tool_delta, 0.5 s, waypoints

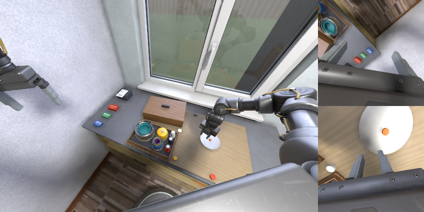R 326 692 375, 0 100 0, 75 0 -66, 34. L -413 255 257, 0 100 0, -98 0 -22, 110. Base. Camera 777, 0 72 69, 100 0 0

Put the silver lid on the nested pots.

R535549527500500500500 L500500500 B500500500
